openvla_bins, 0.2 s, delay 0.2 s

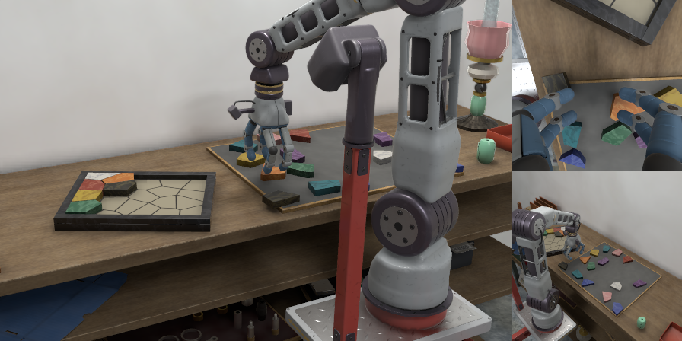R 25 -17 1491, -2 93 37, -42 -34 84, 61, tips 19 -39 140, 18 39 139, -18 38 139, -18 -38 139. Camera 620, 1 -93 -38

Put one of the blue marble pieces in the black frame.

162 126 131 128 101 117 124 128 128 128 128 128 128 128 128 128 128 128 128
